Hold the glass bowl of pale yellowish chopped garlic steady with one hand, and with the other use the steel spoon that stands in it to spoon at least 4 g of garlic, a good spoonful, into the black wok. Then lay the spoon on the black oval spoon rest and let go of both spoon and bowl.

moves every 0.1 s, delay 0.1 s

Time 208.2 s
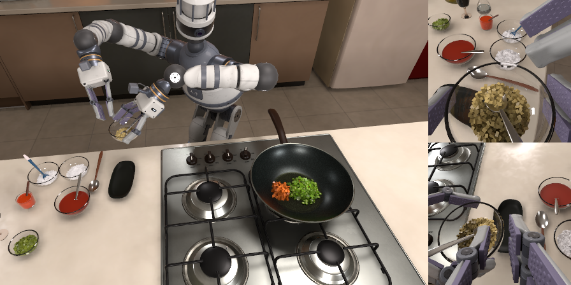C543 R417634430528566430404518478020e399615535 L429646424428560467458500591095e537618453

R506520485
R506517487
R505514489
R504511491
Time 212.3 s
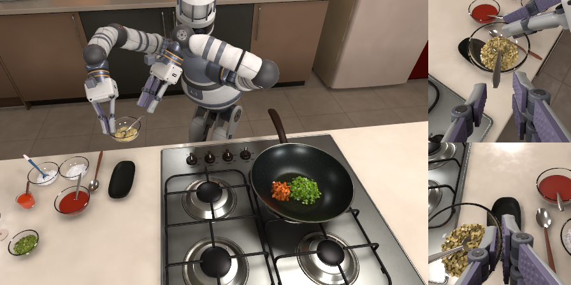C543 R419644424521568430402518487004e403618530 L447636439449575458436500577028e538618453

L490515489500503500500
L494509495
hold
L500500500
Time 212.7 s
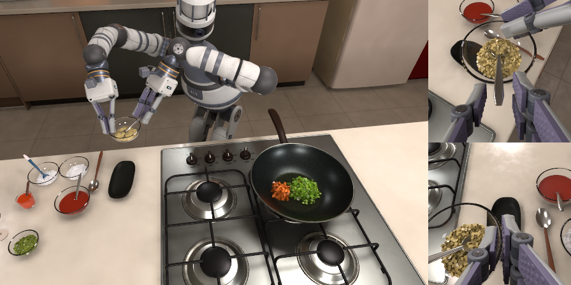C543 R419644424521568430402518487004e403618530 L443641435448575460439500579028e537620452

L500500500500500500472
L500500500
hold
hold
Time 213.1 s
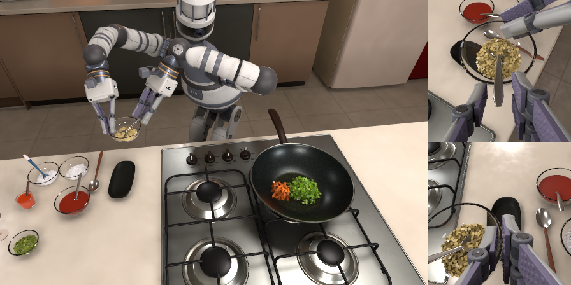C543 R419644424522568430402518487004e403618530 L443641435448575460439500580011e537620452

hold
hold
L501499500
L502497501502500498500
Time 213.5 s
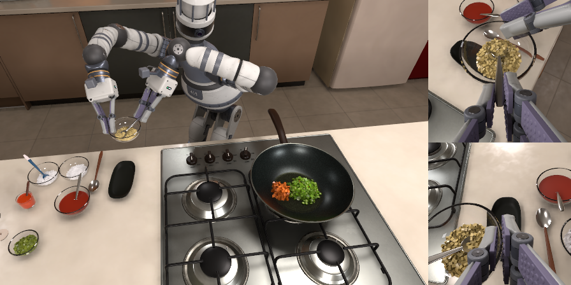C543 R419644424522568430402518487004e403618530 L443641435448575460439500579009e537620452

L504494503503500497500
L506495504500500500500
L507498505496500505500
L508501505492500510500
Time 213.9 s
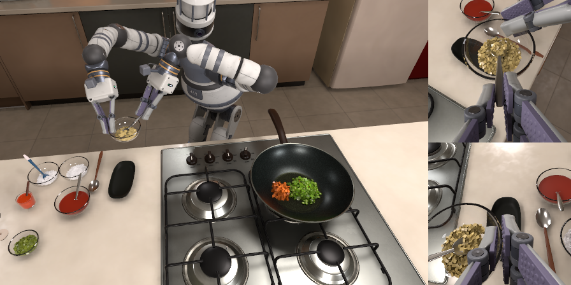C543 R419644424522568430402518487004e403618530 L446639437447575459439500579009e539620453

L507502504490500513500
L507502504490501515500
L506501505490501515500
L505497504490500514500
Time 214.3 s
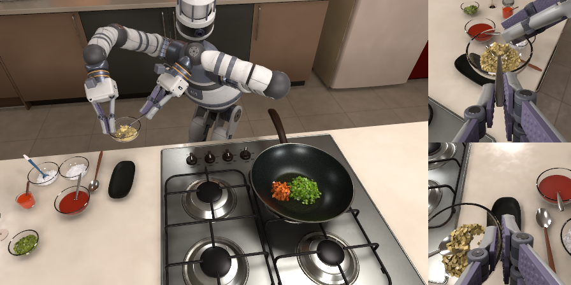C543 R419644423522568430402518487004e403618530 L448640438433555450440500580009e550626453

L504493504491500512500
L503494502494500507500
hold
hold
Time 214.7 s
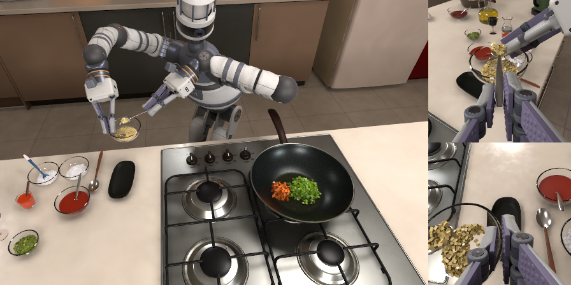C543 R419644424522568430402518487004e403618530 L450638439428543445440500580009e554629453

L499500500500500500500
hold
hold
hold
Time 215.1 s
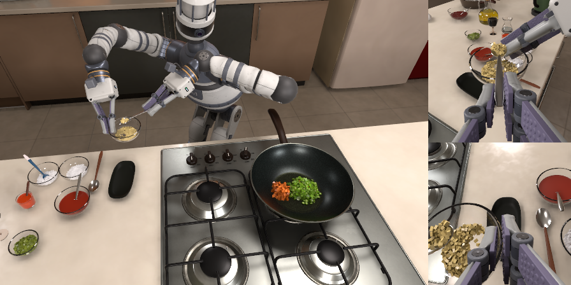C543 R419644424522568430402518487004e403618530 L449638439428543445440500580009e554629453

L513497491500499500500
L525494482500498500500
L535493475500495500500
L538493472500492500500
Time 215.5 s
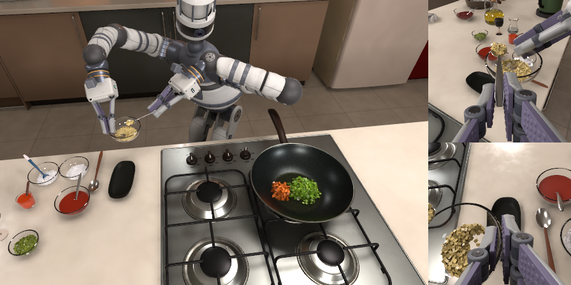C543 R419644423522568430402518487004e403618530 L458636433430542443437500578009e562633455

L540494470500490499500
L542494469500490499500
L543494469500490500500
L543494470500489500500e517518508
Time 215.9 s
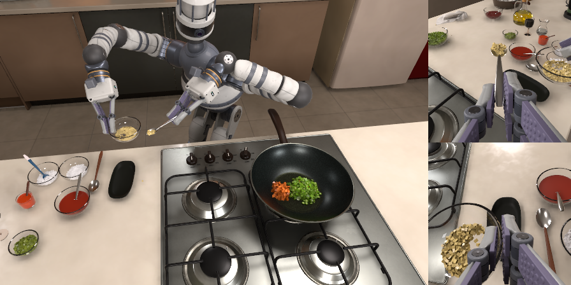C543 R419644424522568430402518487004e403618530 L475633421438543435428500569009e571640460

L544496474500489500500
L545499481500490500500
L548500490500490500500
L549503498500491499500
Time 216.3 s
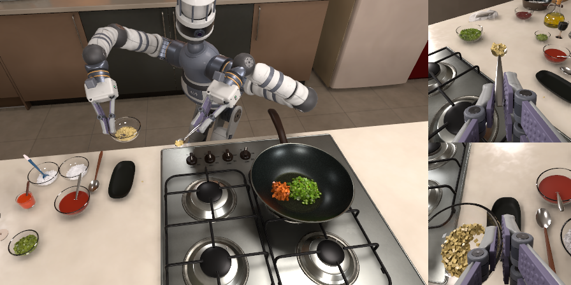C543 R419644423522568430402518487004e403618530 L495632413447543426419499558009e579647465

L550505501500491499500
L550506502500491500500e519522521
L550505502500491500500e518520523
L550505502501491499500e516519523
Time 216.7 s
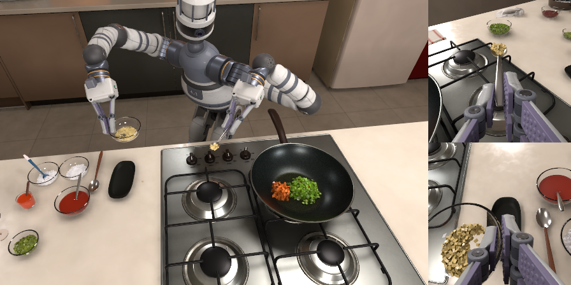C543 R419644424522568430402518487004e403617530 L516634413457542420412499548009e587657474

L549507501501492499500e513520522
L548508499502493499500
L546509495503495498500
L542508491504496499500e508505518
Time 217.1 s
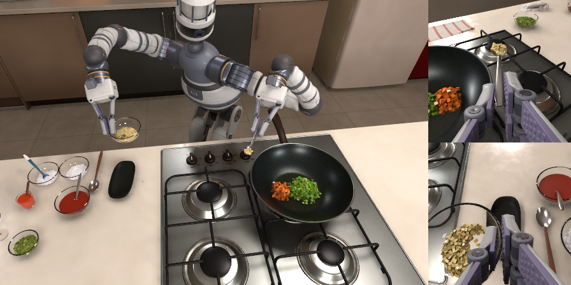C543 R419644423522568430402518487004e403618530 L533637413464544418408500540009e590663481

L536510490507497501500
L529508491509497505500
L519505493513495512500
L511501495517492519500
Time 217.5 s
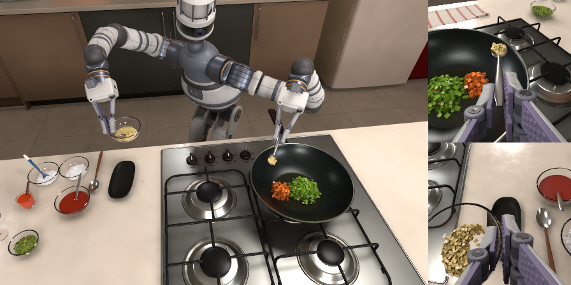C543 R419644423522568430402518487004e403618530 L548641409464553423407487535009e592665486

L504498497519491524500
L501497498520490526500
L502497498520490527500
L503497497520490527500
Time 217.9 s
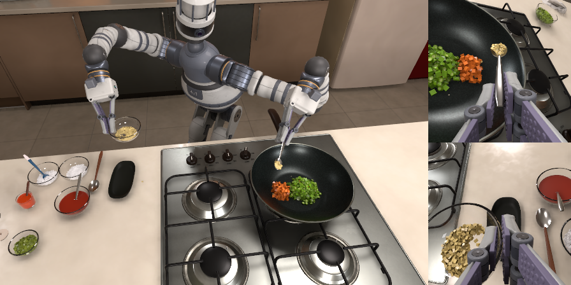C543 R419644423522568430402518487004e403618530 L549640408453558434416447513009e591662482

L504497496520490527500
L505497495521490527500
R500498499500503500500 L506497494520490527500
R500496498500506500500 L507498494520490528500
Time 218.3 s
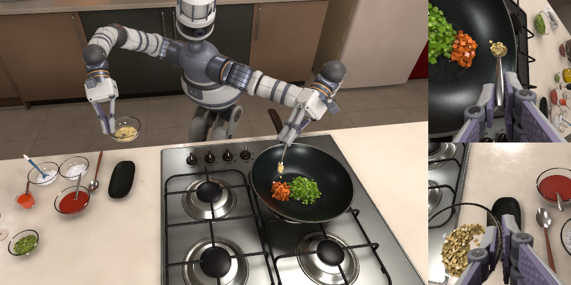C543 R419644423521568430402518489004e404617530 L551639406439555443444419482009e590660480

R501495502503509498500 L509499494520490528500
R502495508506511495500 L509499494519491526500
R501495516510513492500 L505499495514493517500
R501496523514513490500 L501499497509495507500
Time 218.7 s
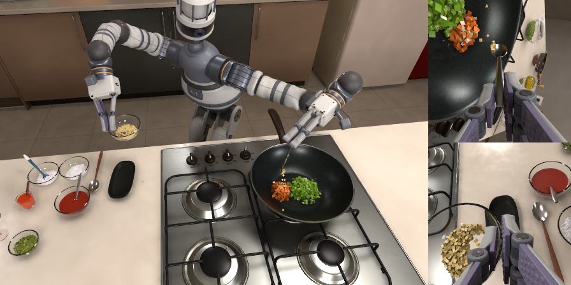C543 R420642426514572433403524505004e407613531 L555638404428546448478414455009e590661479

R502497532518511487500 L499500498507497502500
R504498540521510485500e496498505 L498499499504499500500
R504500547524508482500e489504504 L490494504496506491500
R505502551526506481500e487507504 L481488508487514482500
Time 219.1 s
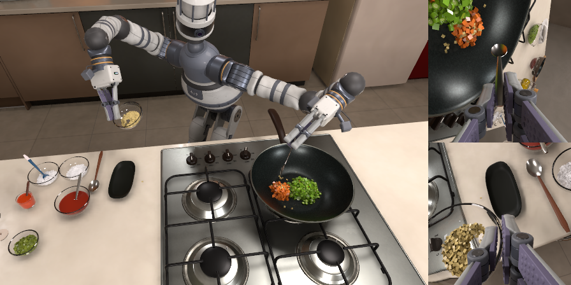C543 R421641442522585452412538528004e405612534 L553637404428550451476416451009e588659477

R504502548523503482500e484508503 L477485510482518476500
R503502540519501485500 L477486510481519475500
R502501524512500491500 L478486510482519476500
L477486509482519476500
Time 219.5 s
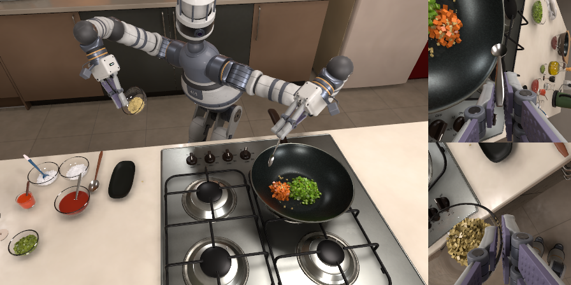C543 R422642457538589474422546542004e400614536 L543631408435561454438423484009e585652472

L475487507482519477500
R500500497499500500500 L471488506483518477500
R498499481492500506500 L461492505484517478500
R497497463484500514500 L449495503485515479500
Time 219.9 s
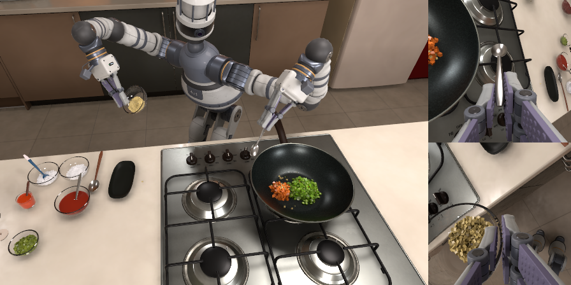C543 R422642455536589471421545541004e401614535 L531627410446570453417449520009e579645466

R496496448478500520500 L440498500486513481500
R495494441474500523500 L435500500487512482500
R494493438472500524500 L432501500488512482500
R495493442472500524500 L432501502489512483500
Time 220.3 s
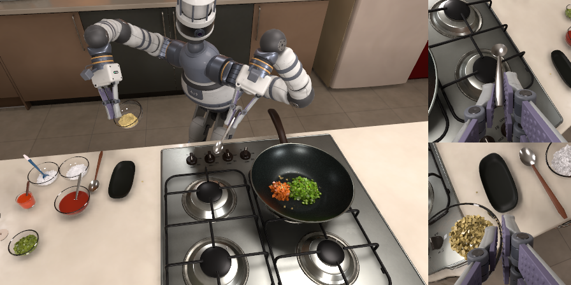C543 R420640432509582443409529528004e410614529 L504626410458575448412480543009e567636458

R496493457475500521500 L435499507491511486500
R499493474479500518500 L438496515495510488500e453476486
R500495488487499511500 L441494524500509491500
L443493530504508494500
